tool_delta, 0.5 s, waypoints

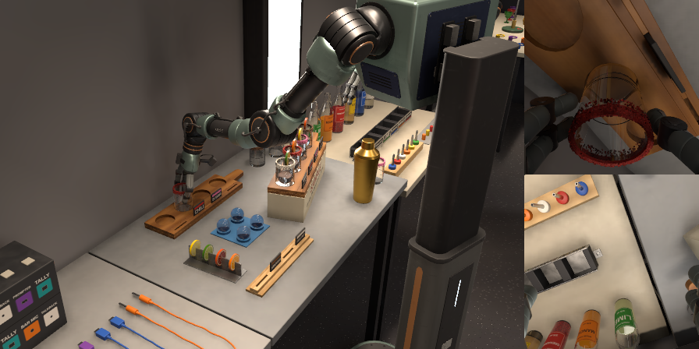R 358 727 1911, 0 100 0, -79 0 -61, 126, tips 0 -75 146, 12 74 147, -12 74 147. L -245 901 1517, -24 97 -7, 30 0 -95, 58, tips 0 38 145, 12 -37 147, -12 -36 147. Base. Camera 970, 0 48 88, 100 0 0

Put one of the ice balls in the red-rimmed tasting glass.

R500500500500500500500 L500500498500500500512t500506500i500494500m500494500 B500500500
